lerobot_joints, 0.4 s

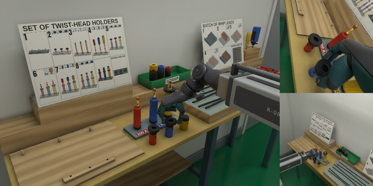R joints 17 88 31 32 -67 -61, 618 -70 76, 0 0 -100, 80 60 0, 45, tips 15 14 123, 24 74 123, 7 74 124, -8 31 79, -18 32 70. Torso joints 594. Base. Camera 146 581 572, 64 -64 -43, -71 -71 1
{"j1.pos": 17.0, "j2.pos": 88.0, "j3.pos": 31.3, "j4.pos": 31.6, "j5.pos": -67.4, "j6.pos": -60.7, "grip.pos": 48, "thumb_x.pos": 15.4, "thumb_y.pos": 13.9, "thumb_z.pos": 122.7, "index_x.pos": 23.8, "index_y.pos": 73.5, "index_z.pos": 123.0, "middle_x.pos": 6.6, "middle_y.pos": 74.3, "middle_z.pos": 123.7, "ring_x.pos": -8.5, "ring_y.pos": 31.3, "ring_z.pos": 78.5, "little_x.pos": -18.3, "little_y.pos": 32.3, "little_z.pos": 70.2, "t1.pos": 594.3, "forward.pos": 0.0, "left.pos": 0.0, "turn_left.pos": 0.0}

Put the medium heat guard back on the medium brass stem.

{"j1.pos": 17.0, "j2.pos": 88.0, "j3.pos": 31.4, "j4.pos": 31.6, "j5.pos": -67.5, "j6.pos": -60.8, "grip.pos": 30, "thumb_x.pos": 16.2, "thumb_y.pos": 28.4, "thumb_z.pos": 119.6, "index_x.pos": 23.0, "index_y.pos": 67.5, "index_z.pos": 122.1, "middle_x.pos": 6.5, "middle_y.pos": 66.1, "middle_z.pos": 121.4, "ring_x.pos": -8.5, "ring_y.pos": 30.3, "ring_z.pos": 74.5, "little_x.pos": -17.2, "little_y.pos": 31.3, "little_z.pos": 68.2, "t1.pos": 594.2, "forward.pos": 0.0, "left.pos": -0.1, "turn_left.pos": 0.0}
